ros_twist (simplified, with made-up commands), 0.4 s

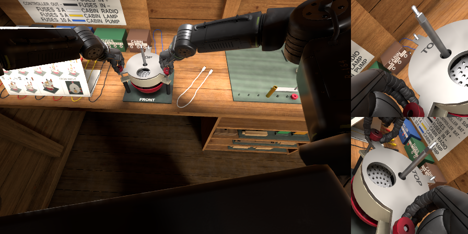R 611 -49 986, -1 0 -100, 88 48 -1, 22, tips 12 22 104, 20 57 105, 5 55 105, -8 34 52, -17 33 47. L 652 151 986, -2 1 -100, -96 28 2, 21, tips 14 -21 104, 20 -54 105, 5 -56 105, -8 -34 52, -17 -33 47. Base. Camera 122 -9 1445, 49 -7 -87, -15 -99 0

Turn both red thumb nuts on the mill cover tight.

right_twist: {linear: {x: 0.001, y: 0.000, z: 0.000}, angular: {x: 0.00, y: 0.01, z: -1.46}}
right_gripper: {position: 0.007}
right_thumb: {thumb_x: 0.000, thumb_y: 0.000, thumb_z: 0.000}
right_index: {index_x: 0.000, index_y: 0.000, index_z: 0.000}
right_middle: {middle_x: 0.000, middle_y: 0.000, middle_z: 0.000}
right_ring: {ring_x: 0.000, ring_y: 0.000, ring_z: -0.004}
right_little: {little_x: -0.001, little_y: 0.001, little_z: -0.005}
left_twist: {linear: {x: 0.002, y: 0.000, z: 0.003}, angular: {x: 0.00, y: 0.00, z: -1.68}}
left_gripper: {position: 0.006}
left_thumb: {thumb_x: 0.000, thumb_y: 0.000, thumb_z: 0.000}
left_index: {index_x: 0.000, index_y: 0.000, index_z: 0.000}
left_middle: {middle_x: 0.000, middle_y: 0.000, middle_z: 0.000}
left_ring: {ring_x: 0.000, ring_y: 0.000, ring_z: -0.003}
left_little: {little_x: -0.001, little_y: 0.000, little_z: -0.005}
cmd_vel: {linear: {x: 0.000, y: 0.000}, angular: {z: 0.000}}
